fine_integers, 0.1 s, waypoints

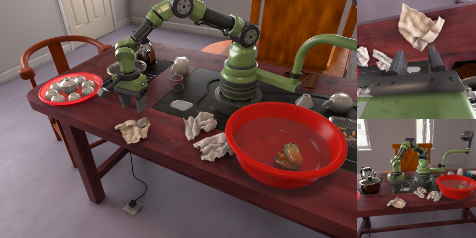R 369 -155 111, -1 1 -100, 26 -97 -1, 51. Camera 784 471 593, -56 -57 -60, -69 72 -4
36888,-15513,11138,-31069,-4113,69,5090

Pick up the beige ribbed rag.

37056,-16298,8675,-31096,-4108,20,5090
